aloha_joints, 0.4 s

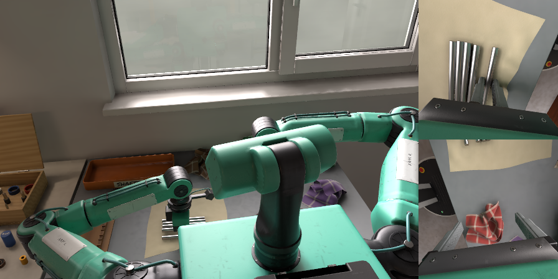R joints 105 35 -92 120 104 -90 -2, 457 -99 134, -1 0 -100, 100 -7 -1, 110. L joints 73 43 -76 126 80 -99 -14, 447 152 13, 0 0 -100, -100 8 0, 16. Torso joints 477. Base. Camera -327 146 829, 85 -10 -52, -14 -99 -4
[1.272, 0.754, -1.334, 2.196, 1.404, -1.722, -0.247, 0.15, 1.830, 0.618, -1.611, 2.089, 1.812, -1.563, -0.038, 1.00, 0.477, 0.000, 0.000, 0.000]

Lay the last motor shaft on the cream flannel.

[1.280, 0.753, -1.327, 2.199, 1.414, -1.730, -0.243, 0.15, 1.830, 0.618, -1.611, 2.089, 1.812, -1.563, -0.038, 1.00, 0.476, 0.000, 0.000, 0.000]
